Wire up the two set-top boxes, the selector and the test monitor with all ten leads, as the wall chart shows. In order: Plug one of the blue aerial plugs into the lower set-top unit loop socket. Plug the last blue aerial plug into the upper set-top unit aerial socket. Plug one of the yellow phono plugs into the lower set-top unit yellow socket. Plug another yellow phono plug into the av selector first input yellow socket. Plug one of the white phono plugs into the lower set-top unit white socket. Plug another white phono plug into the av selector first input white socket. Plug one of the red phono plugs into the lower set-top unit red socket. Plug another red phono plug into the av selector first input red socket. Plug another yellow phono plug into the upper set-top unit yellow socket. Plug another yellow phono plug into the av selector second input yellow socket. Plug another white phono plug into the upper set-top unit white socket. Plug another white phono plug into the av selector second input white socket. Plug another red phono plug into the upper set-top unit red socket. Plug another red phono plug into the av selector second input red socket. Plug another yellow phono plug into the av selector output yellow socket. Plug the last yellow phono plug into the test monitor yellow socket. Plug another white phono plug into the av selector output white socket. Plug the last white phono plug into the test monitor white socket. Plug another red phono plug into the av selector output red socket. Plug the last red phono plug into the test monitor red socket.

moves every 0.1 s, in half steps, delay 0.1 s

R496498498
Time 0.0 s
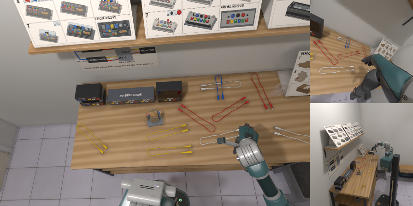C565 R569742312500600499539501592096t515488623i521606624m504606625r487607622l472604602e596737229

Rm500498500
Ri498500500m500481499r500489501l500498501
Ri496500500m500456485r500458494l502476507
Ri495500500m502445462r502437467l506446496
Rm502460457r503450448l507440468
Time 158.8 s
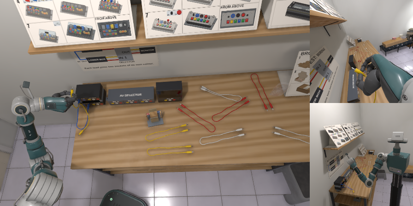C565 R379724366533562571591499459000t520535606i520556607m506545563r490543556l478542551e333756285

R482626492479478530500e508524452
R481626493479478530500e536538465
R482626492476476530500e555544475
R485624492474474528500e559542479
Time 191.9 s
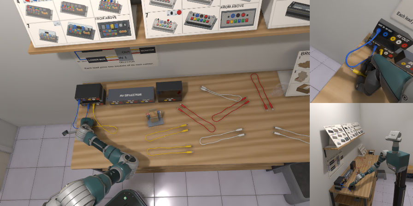C565 R353818356474597497489500599011t517528606i517566607m506543574r490540566l478539560e438765287

hold
hold
hold
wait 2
R499502499
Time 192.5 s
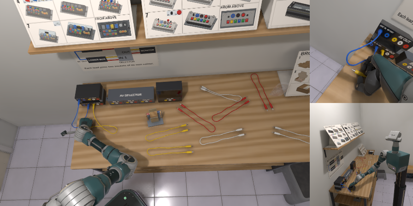C565 R353818356474597497489500599011t517528606i517566607m506543574r490540566l478539560e437766287

R501506499
R501508499
R501508499
R500508497
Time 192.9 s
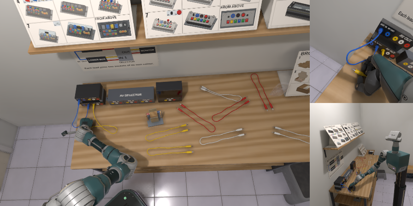C565 R353819356474597497489500599011t517528606i517566607m506543574r490540566l478539560e437766287

R500508497
R500498497
hold
hold
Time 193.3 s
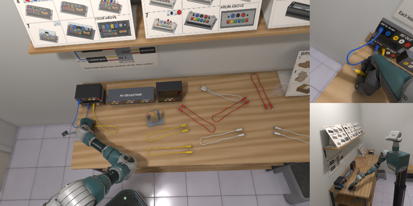C565 R353820356474597497489500599011t517529606i517566607m506543574r490540566l478539560e437766287

hold
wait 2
R500500497t500504500i500497500
Rt500505500i500496500
R500500497499500499500i500495500
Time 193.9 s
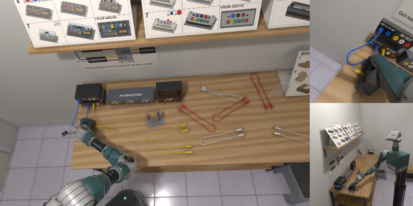C565 R353820356474597497489500599007t517531606i518564607m506543574r490540566l478539560e437766286

Ri500495500
R499500499500500500500i501495500
Rt500501500i501495500
Rt500502500i500495500
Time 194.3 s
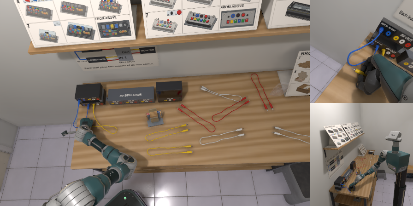C565 R353820356474597497489500599002t517533606i519558608m506543574r490540566l478539560e437766287

Rt500502499i500497499
Rt501511494i502489494m500500497r500500498l501501498
Rt503519489i504482488r500500497
R506500497i504484489m500500497l501500497
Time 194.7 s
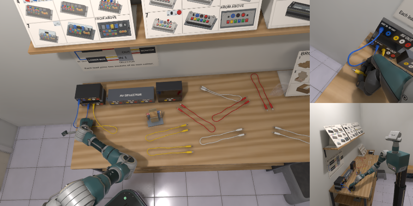C565 R353820356474597497489500599000t517535605i519556607m506543572r490540564l479539558e437766287

R511498498t502515492i503486492m500500497r500500497l501500497
R521498500t501510495i502490495m500500497r500500497
R528498502t501506498i501494498m500500497r500500497l500500498
R534498502i501494497m500500497r500500497l500500498
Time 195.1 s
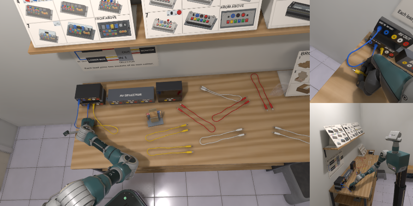C565 R357820357474597497489500599000t518535606i519556608m507543568r490540561l479539555e440765286

R534496502m500500497l500500498
R537488502i501493496m500500497r500501497l500501498
R538476501500502500500i501494497m500500497l500501498
R539460492497510500500m500501498
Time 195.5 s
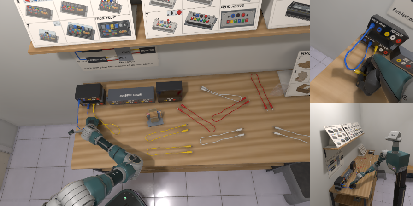C565 R364817358474597497489500599000t518535606i519556608m507543565r490541557l479540552e447762286

R542450478494520500500m500501498r500501499l500501499
R545450457492538500500m500501499
R547458442487552498500t501508496i502492496r499501499l500501499
R545468436484560501500t501510496i502491495r499501499e500522452
